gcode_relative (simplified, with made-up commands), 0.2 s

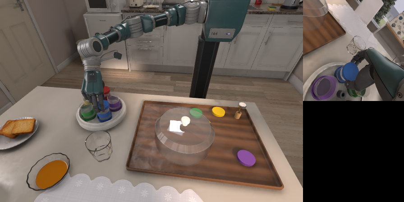R 625 -523 109, -1 -3 -100, 96 28 -2, 52, tips 16 12 125, 24 79 125, 6 79 125, -11 42 56, -22 42 51. Base. Camera 1086 -240 529, -76 -12 -63, -14 99 -2

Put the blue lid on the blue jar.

G91 G1 X-0.2 Y-0.2 Z-4.1 A0.0 B0.0 C0.0 S37.6
M100 (thumb) -0.6 -9.2 1.1
M100 (index) 0.7 5.0 0.7
M100 (middle) 0.0 4.9 1.0
